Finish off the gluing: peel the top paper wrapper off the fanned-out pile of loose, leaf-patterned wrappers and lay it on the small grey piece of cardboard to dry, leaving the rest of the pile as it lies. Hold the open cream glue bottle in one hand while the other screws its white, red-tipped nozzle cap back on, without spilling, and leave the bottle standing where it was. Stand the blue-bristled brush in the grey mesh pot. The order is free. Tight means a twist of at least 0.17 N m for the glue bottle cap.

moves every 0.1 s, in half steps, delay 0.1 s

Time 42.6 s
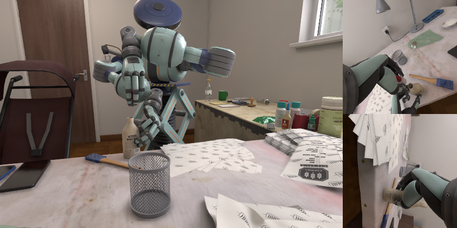C512 R471556396437556446562495422022t515528624i524564625m506566625r490543556e424498484 L470522394500600500469500595019t515470624i523437625m506436625r490456555e544493423

L499504504t501487496
L493516505t501489497i500505498m500507497e482498498
L491526506t501490498i500504499m500506498e486486497
L491526506t501491498e486486497
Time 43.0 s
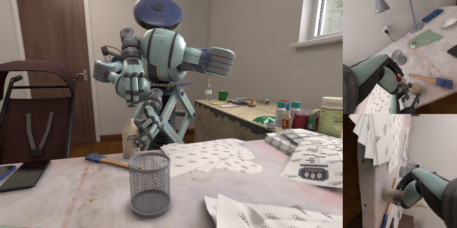C512 R471556396437556446562495422022t515528624i524564625m506566625r490543556e424498484 L470523394500600500469500595019t515470624i523437625m506436625r490456555e543493423

L495524505t500492498i499503499m500505498e488490498
L497520504i499503499e486498499
L502516502e486504499
Lt500492498m500504498e486502499
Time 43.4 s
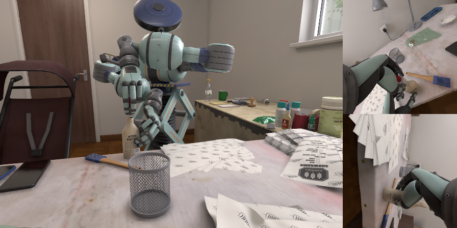C512 R471556396437556446562495422022t516528624i524564626m506566625r490543556e424498484 L468529395500600500469500595020t515471624i523436625m506436625r490456555e544489423

Lt500493498
hold
hold
hold
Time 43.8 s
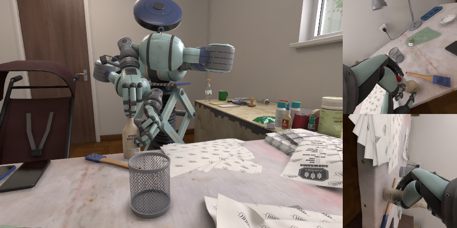C512 R471556396437556446562495422022t516528624i523564626m506566625r490543556e424498484 L468530395500600500469500595020t515471624i523437625m506436625r490456555e544490423

hold
L500502502e488496498
L500506502e490492498
L502508502e486498499
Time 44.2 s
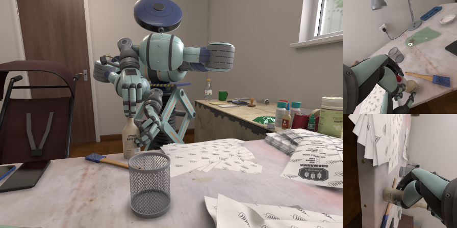C512 R471556396437556446562495422022t515528624i523564626m506566625r490543556e423499484 L468531395500600500469500595020t515471624i523437625m506436625r490456555e544489423

L502504500e486496499
L502512502e488500498
L502512502
R500498502 L502498502t501491498
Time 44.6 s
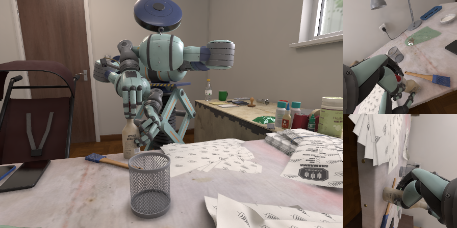C512 R471556396437556446562495422022t515528624i523564626m506566625r490543556e423499484 L468532395500600500469500595020t515471624i523436625m506436625r490456555e544487423

Li499504499m500506498
hold
hold
hold
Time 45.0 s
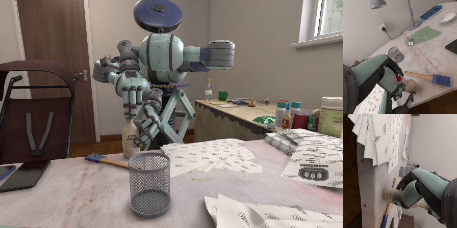C512 R471556396437556446562495422022t516528624i523564626m506566625r490543556e423498484 L468532395500600500469500595020t515471624i523436625m506437625r490456555e544487423

Rt504527490i498484494
Lt500493498i500502499m500503499
L499498504497500495500
L497496505494500491500e466490495
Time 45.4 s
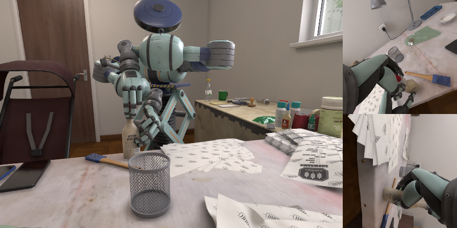C512 R471556396437556446562495422022t516528624i524564625m506566625r490543556e423498484 L468532395501600499469501595020t515471624i523436624m506436625r490456555e543487423

L497500505494500491500i500503500m500504499
Re502508500 L500504502e480490498
L504512503502500502500e488496500
L504508501503500507500e498508500
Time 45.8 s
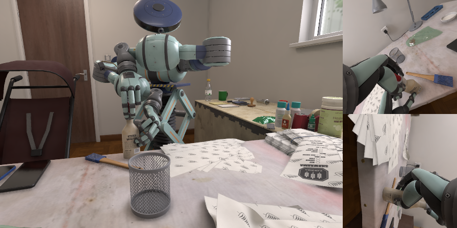C512 R471556396437556446562495422022t516528624i524564625m506566625r490543556e423498484 L467533395505600497469504595020t515471624i524436625m506436625r490456555e541484422

L504506501505500507500e498514500
L504508501505500507500
hold
L501500504502500502500
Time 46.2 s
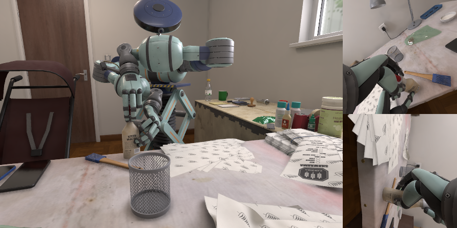C512 R471556396437556446562495422022t516528624i524564625m506566625r490543556e423498484 L468534395500600499469501595020t515471624i524436625m506436625r490456555e544485423

Lt501492499i499503499
hold
L502500502
hold
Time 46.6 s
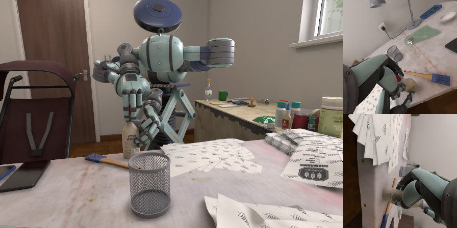C512 R471556396437556446562495422022t516528624i524564625m506566625r490543556e423498484 L468534395500600500469500595020t515471624i524436625m506436625r490456555e544485423

L502500502500514500500
L502502502500546500500
L502502502500572500500t501492498
L502500502502580500500
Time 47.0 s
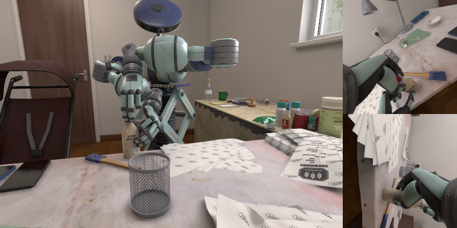C512 R471556396437556446562495422022t516528624i524564625m506566625r490543556e423498484 L468535395500600500498500600020t516471625i523437625m506437625r490456555e552486424

L502500502502582500500t499490497
L502500502502582502500t499488497i499504499m500504499
L502500502500580502500i499505499
L502500502500580500500
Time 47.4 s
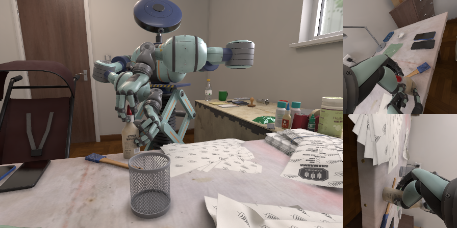C512 R471556396437556446562495422022t516528624i524564625m506566625r490543556e423498484 L467535395500600500549500587020t516471624i523436625m506437625r490456555e562487427

L502500502500582500500m500505499
L502500502502582500500
L502500500500580500500
L500500500500580500500
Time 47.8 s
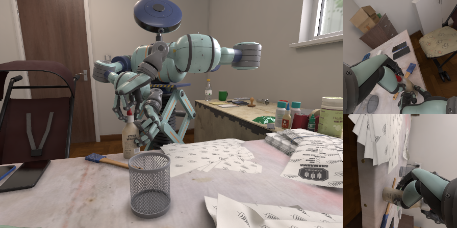C512 R471556396437556446562495422022t516528624i524564625m506566625r490543556e423498484 L468535395501600500593499538019t516471624i523436625m506437625r490456555e569488430

L500500502500582500500
L501502504500582500500
L501502504500582500500
L501500504500580500500t499490497i500504499m500504499
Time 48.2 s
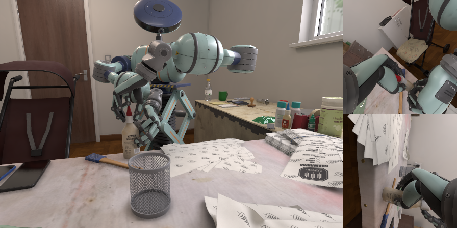C512 R471556396437556446562495422022t516528624i524564625m506566625r490543556e423498484 L468535395501600499598499479019t516471624i523436625m506437625r490456555e563491427

Rt503527491 L501500504500556500500t500496499i500502499m500502499
L501500504500524500500t500501500i500499500m500499500
L502500502
L502500502500500500500t500501500i500499500m500499500
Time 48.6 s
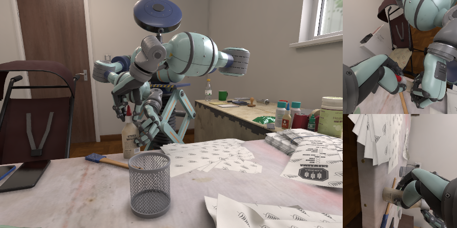C512 R471556396437556446562495422022t515527624i524564625m506565625r490543556e423498484 L468535395500600499589500455022t516472625i523435625m506436625r490456555e557493426

Li500499500m500499500
Lt500502500i500497500m500497500
Lt499506500i500494500m500492500r500501502
Lt499507500i500494500r500501505
Lt499504500r500501505
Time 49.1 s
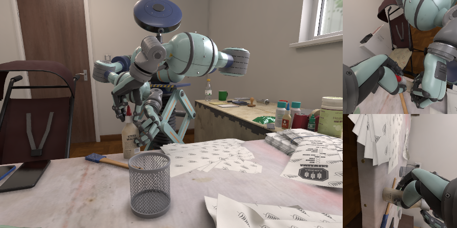C512 R471556396437556446562495422022t515527625i524563625m506565625r490543556e423498484 L467535395500600500589500455031t516476625i523431625m506431625r490457556e557493426

Lr500501505
Lr500501505
Lr500501504
Lr500502504
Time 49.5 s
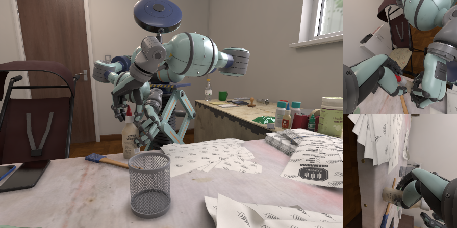C512 R471556396437556446562495422022t515527625i524563625m506565625r490543556e423498484 L467535395500600499589500455036t515479625i523428625m506427625r490458563e557493426

Lr500501502
hold
hold
L502498502500464500500t500501500i500498500m500499500
L502498502498428500500e531490508
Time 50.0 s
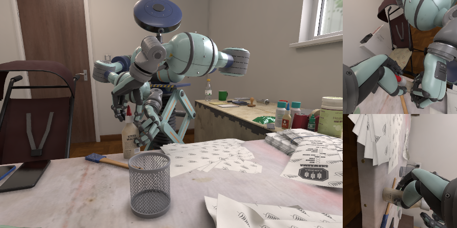C512 R471556396437556446562495422022t515527625i524563625m506565625r490543556e423498484 L467535395500600499591500458036t515479625i523428625m506427625r490460566e559493426

L504498503498418500500
Rt504528490 L502496502500424502500
L500498502500428502500e511488504
L502500502500428500500
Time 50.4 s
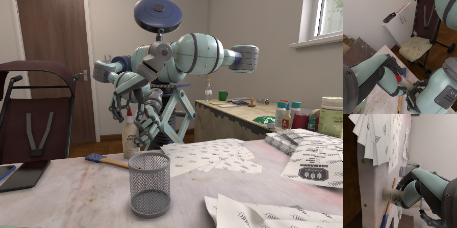C512 R471556396437556446562495422022t515527625i524563625m506565625r490543556e423498484 L468535395501600499599500514038t515480625i523426625m506427625r490460566e569489430

L501496504500430500500e489484494
L501498504500430500500
L500498502500426500500
L500500502500422500500
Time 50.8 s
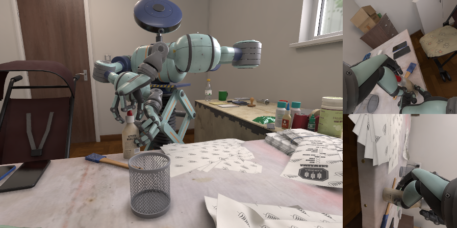C512 R471556396437556446562495422022t515527624i524563625m506565625r490543556e423498484 L468535395501600499578500562038t515480625i523426625m506426625r490460566e568486429

L502500502500414500500e441496478
L502498502500406500500
L500496502500402500500
L500498502500400500500e399504475
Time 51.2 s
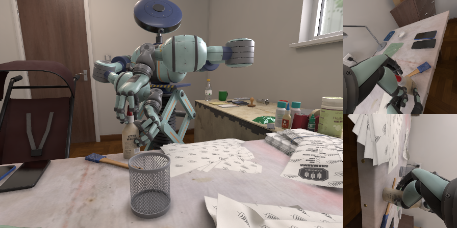C512 R471556396437556446562495422022t515527625i524563625m506565625r490543556e423498484 L468535395501600500524500597038t515480625i523426625m506426625r490460566e556485425

L502498502498398498500
Re502508500 L501500504500398498500e391488486
L501502506500398498500e391460494
L502496502500398498500e393438502
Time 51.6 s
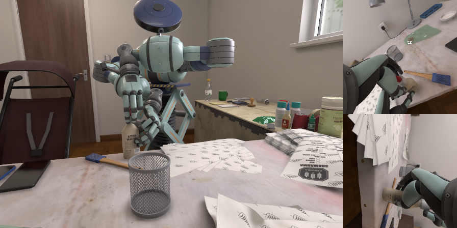C512 R471556396437556446562495422022t515527624i524563625m506565625r490543556e423498484 L468536395500600501452499588038t515480625i523426625m506426625r490460566e537481422

L502494502500398500500e398440509
L502496502498398500500e403448517
L504498503498400500500t500499500i500499500e406456521
L504496503498400500500t500494499i500501500m500503499e412476521
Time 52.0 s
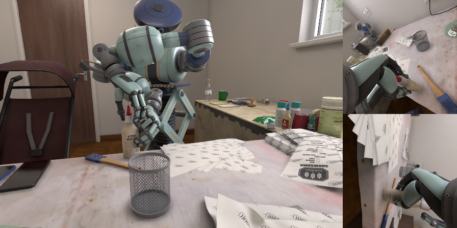C512 R471556396437556446562495422022t515527624i524563625m506565625r490543556e423498484 L468536395501600501405500530038t515480625i523426625m506426625r490460566e520467425

L502494502498422500500t500499500m500502500
L502496502500462500500t500498500i500501500m500501500e460516506
Lt500502500i500501500
hold
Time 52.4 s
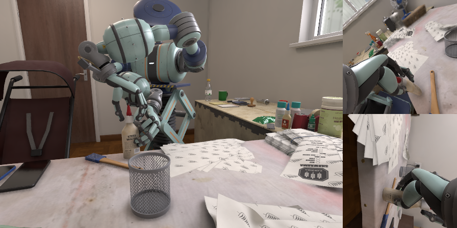C512 R471556396437556446562495422022t515527624i524563625m506565625r490543556e423498484 L468535395500600501401500486035t515477624i523427625m506428625r490460566e514466427

hold
L499500504t500497500i500502500m500503500
L497498505t500496500i500504500m500505500
Rt505528490m500488494 L497496505t500496500i500507500m500505500
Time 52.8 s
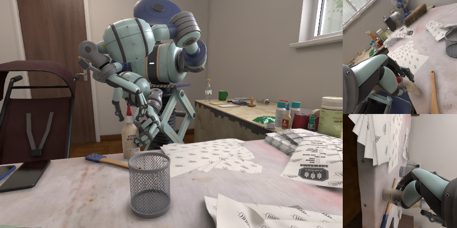C512 R471556396437556446562495422022t515527624i524563625m506565625r490543556e423498484 L467535395500600501401500486033t515477624i523429625m506429625r490460566e514466427

Lt500496500i500504500m500505500
Lt500497500i500504500m500505500
Lt500497500i500504500
Lt500496500m500499500
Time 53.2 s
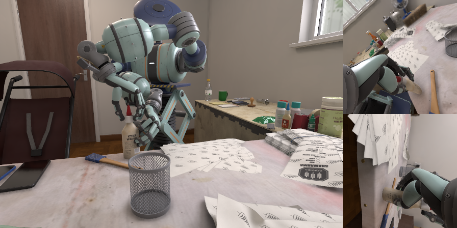C512 R471556396437556446562495422022t516527625i524563625m507565624r490543556e423498484 L467535395500600501401500486023t515473624i523434625m506435626r490460566e513466427

Lt500497499i500499500m500502499
Lt501493498i500501499m500504498r500500497
Lt501493498i499502499m500506498
L502500502500518502500i499504499m499506498r500500497
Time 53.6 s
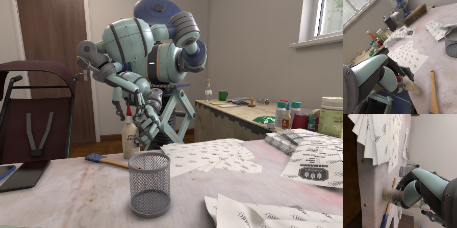C512 R471556396437556446562495422022t516527625i524563625m507565624r490543556e423498484 L467535395500600501401500486021t515471624i524435625m507435625r490460565e513466427

L502500502500548502500r500500497
L501498504500572500500t500493498i500504499
L501500504500580500500t499492498r500500497
L502500502500580500500i500504499r500500497
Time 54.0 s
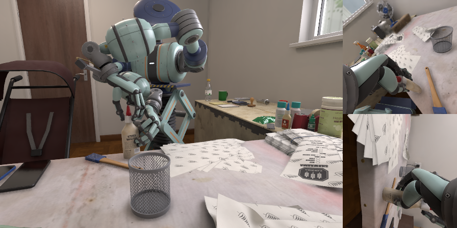C512 R471556396437556446562495422022t516527625i524563625m507565624r490543556e423498484 L467535395500600501403500525020t516470624i523435625m506436625r490460561e519462427

L504500503500580500500t499490497i499505499m500506498
L501498504500580500500r500499497
L501500504502580500500t499489497
L502500502502580500500
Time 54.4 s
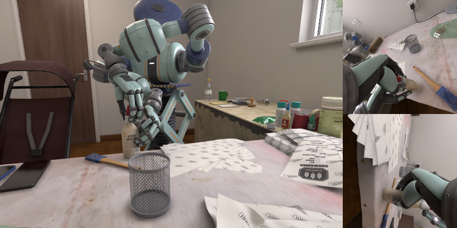C512 R471556396437556446562495422022t516527625i524563625m507565624r490543556e423498484 L467535395501600500434500575019t516470624i523436625m506436625r490459557e530459426

L504500503500580500500r500499499
L503500505500578500500
L503500505502578500500
L502500502502580500500
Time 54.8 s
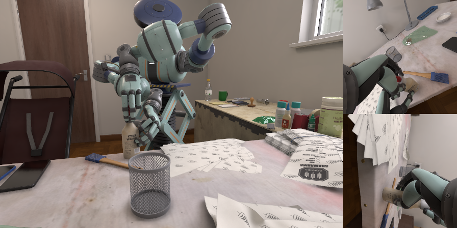C512 R471556396437556446562495422022t516527625i524563625m507565624r490543556e423498484 L467535396501600500480500598019t516470624i523436625m506436625r490458556e542460427

L502500502502580500500t498489497r500499500
L504500503500580500500
L504500503500580502500
L504500503502580500500
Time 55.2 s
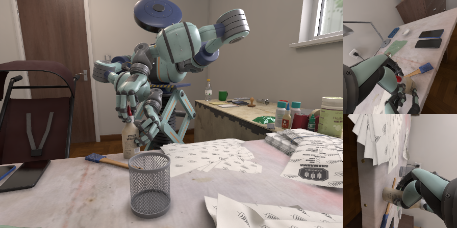C512 R471556396437556446562495422022t516527625i524563625m507565624r490543556e423498484 L467535396502600499545500589019t515470624i523436625m506436625r490457556e561466429

L504500503502580500500
L502500502500580500500
Rt505529489i498486495m499489495 L502500502502578502500
L502500502504574503500
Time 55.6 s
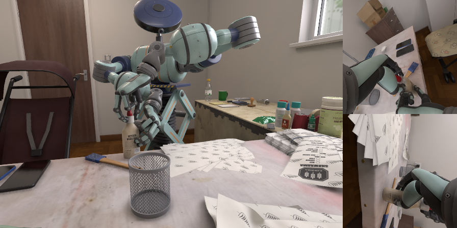C512 R471556396437556446562495422022t516527625i524563625m507565624r490543556e423498484 L467535396501600499587499549019t515470624i523436625m506436625r490457556e568470431

L502500500502578500500
L502500500496586499500
L502500502496588501500
L501500504498584502500
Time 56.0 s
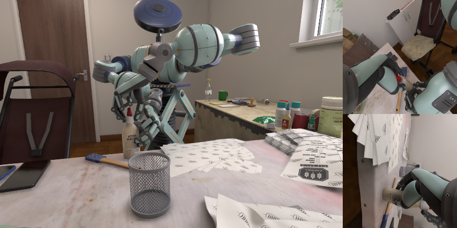C512 R471556396437556446562495422022t516528624i524564625m506565624r490543556e423498484 L468535395501600498600499492019t515470624i523436625m506436625r490457556e564477428

L501500504500582500500
L500500502500582500500t499495499i500503499m500503499
L500500502500582500500t500501500i500501500m500501500
L501500504500578500500i500499500m500499500
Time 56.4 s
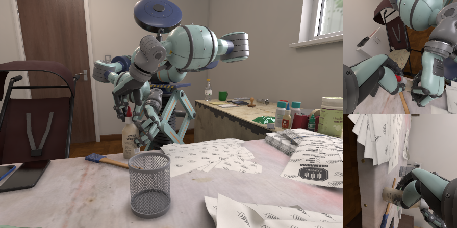C512 R471556396437556446562495422022t516528624i524564625m506565624r490543556e423498484 L468535395499600498577500436020t515471624i523436625m506436625r490457556e551482424

L501500504500550500500
L501498504500520498500t499500500i500499500m500498500
Lt499501500i500498500m500498500
Lt499505500i500495500m500495500
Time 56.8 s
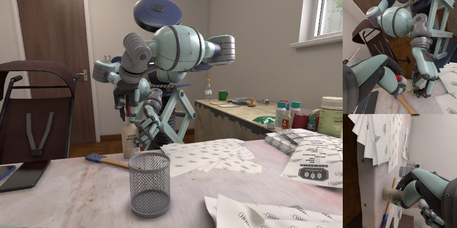C512 R471556396437556446562495422022t516527624i524564625m506565624r490543556e423498484 L467535395498600499554500416023t515473624i523434625m506435625r490457556e544483423

Lt499507500i500494500m500494500r500502504
Lr500503506
Lt500502500m501497500r500503507
L502500502498480500500t501501500i500498500m501498500r500501506e492502498
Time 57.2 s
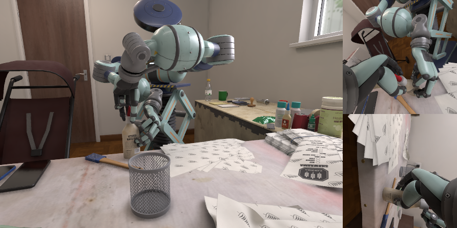C512 R471556396437556446562495422022t516528624i524564625m506565624r490543556e423498484 L467535395499600499555500416035t514479624i523429625m506429625r490459561e544483423

L502500502498438500500
L504498503498408502500m500499500e567490514
L505498503500402502500r500500501
L504496503500408502500e548478516
